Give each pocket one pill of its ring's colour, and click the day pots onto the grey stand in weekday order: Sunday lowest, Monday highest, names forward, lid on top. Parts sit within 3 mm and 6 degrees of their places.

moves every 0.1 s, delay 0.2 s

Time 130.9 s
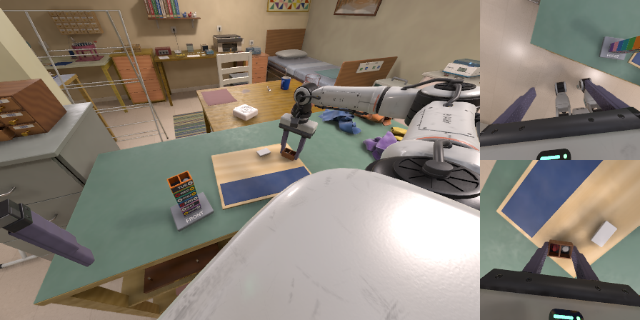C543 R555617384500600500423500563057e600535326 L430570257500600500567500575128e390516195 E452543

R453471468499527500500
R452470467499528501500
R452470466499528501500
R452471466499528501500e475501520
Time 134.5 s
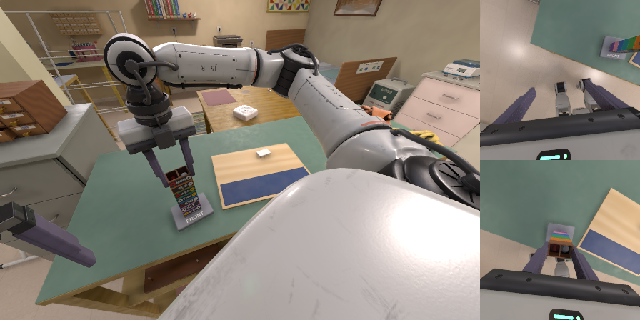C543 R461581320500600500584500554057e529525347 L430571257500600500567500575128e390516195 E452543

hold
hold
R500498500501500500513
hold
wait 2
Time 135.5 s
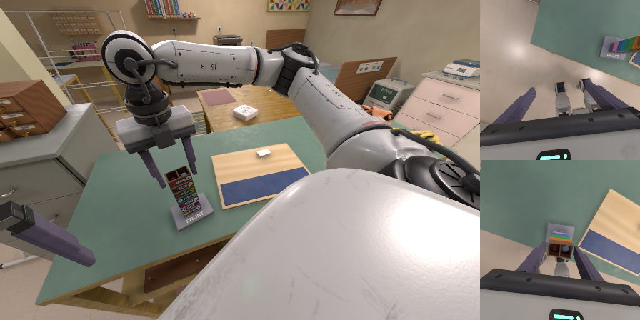C543 R461580319500600500584500554070e529525347 L430570257500600500567500575128e390516195 E452543

R501485500
R500484500
R504488505
R512494513500501500500
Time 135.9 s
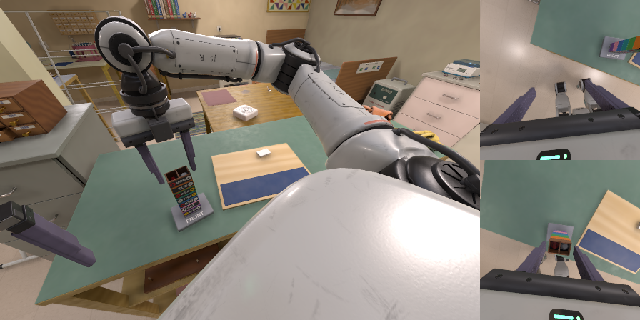C543 R461575319500600501584500554070e529523347 L430570257500600500567500575128e390516195 E452543

R521499522
R529500531500501500500
R533502536500502500500
R535503537e543507501
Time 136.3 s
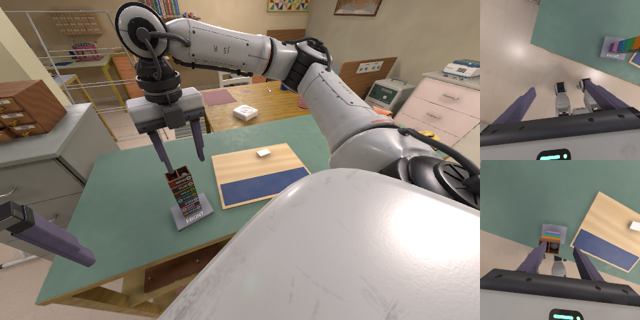C543 R468573327500600500585500553070e535523348 L430570257500600500567500575128e390516195 E452543

R536509538500501500500e541507498
R535517538500501499500
R535523538500502499500
R535527538
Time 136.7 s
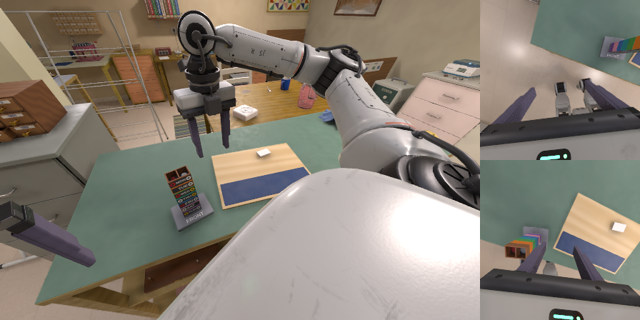C543 R483576343499600500586501551070e554526348 L430570257500600500567500575128e390516195 E452543

R535529538501502500500
R535529538
R535529538500501500500
R535529538500502500500
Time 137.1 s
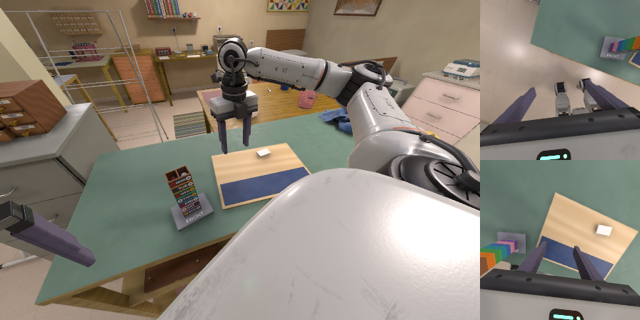C543 R499588360500600500587500549070e570532345 L430570257500600500567500575128e390516195 E452543

R535529538
R535529538501501500500
R534528536501502500500
R532526533
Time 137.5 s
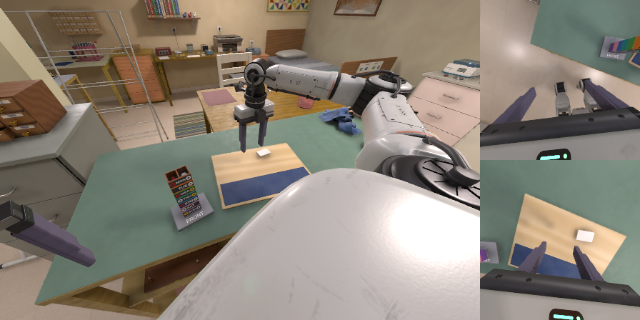C543 R514601377500600499588501547070e580536341 L430570257500600500567500575128e390516195 E452543

R524520526
R514511516
R506504507
hold
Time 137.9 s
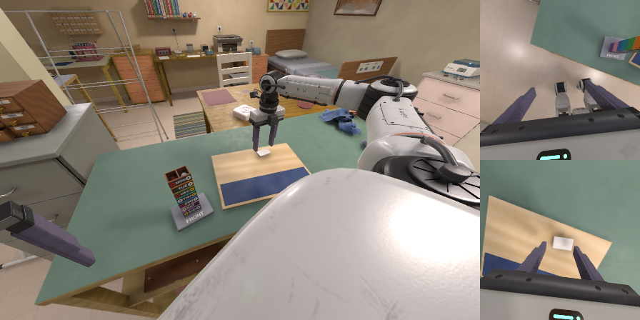C543 R527611390499600499589501546070e582538339 L430570257500600500567500575128e390516195 E452543

hold
hold
R499506500500501499500
R499512500
R500515500
